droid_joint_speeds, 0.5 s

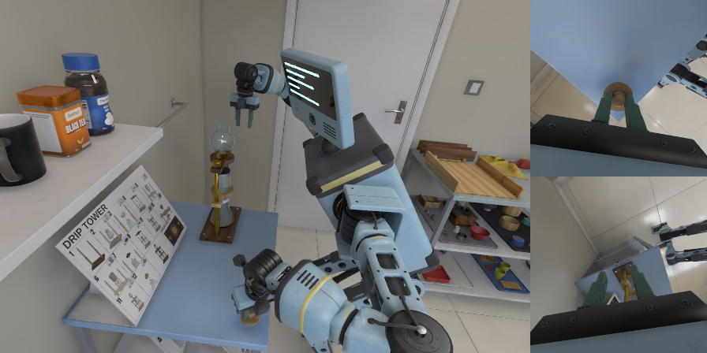R joints 166 48 -99 95 -60 109 -27, 478 -277 351, 0 -1 -100, -97 22 0, 41. L joints 123 98 -93 136 91 -73 -23, 353 382 60, 12 -20 -97, -87 -50 0, 22. Torso joints 272. Base. Camera 324 891 754, 4 -88 -48, -99 -8 7

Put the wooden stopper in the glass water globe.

[0.00, 0.00, 0.00, 0.00, 0.00, 0.00, 0.00, 0.62, 0.24, -0.47, 0.45, -0.03, 0.36, -0.45, 0.59, 0.92, 0.000, 0.000, 0.000, 0.000]
